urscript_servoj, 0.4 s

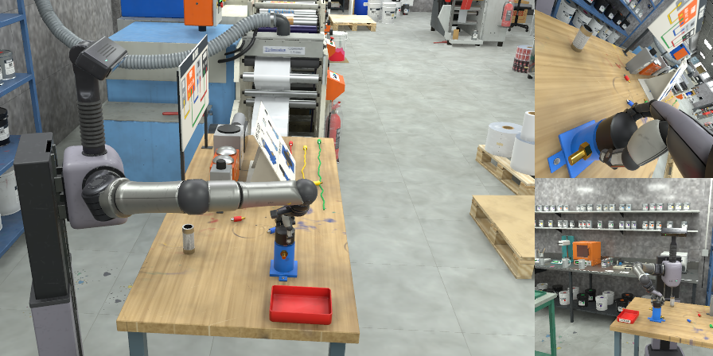R joints 111 44 56 61 -31 -78 -89, 554 -216 118, 1 -1 -100, -5 100 -1, 51, tips 14 8 104, 20 72 105, 5 72 105, -9 37 47. Torso joints 772. Base. Camera 82 -1622 945, 26 88 -40, 96 -27 2
servoj([1.9361, 0.7700, 0.9839, 1.0612, -0.5378, -1.3694, -1.5583])
rq_move(95)
set_thumb([0.014, 0.008, 0.104])
set_index([0.020, 0.072, 0.105])
set_middle([0.005, 0.072, 0.105])
set_ring([-0.009, 0.037, 0.047])
set_torso([0.772])
set_base([0.000, 0.000, 0.0000])

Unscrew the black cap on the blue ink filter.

servoj([1.7840, 0.4805, 1.0183, 0.5800, -0.5544, -1.8555, -2.1373])
rq_move(142)
set_thumb([0.013, 0.026, 0.102])
set_index([0.019, 0.060, 0.104])
set_middle([0.005, 0.061, 0.104])
set_base([0.000, 0.000, -0.0001])
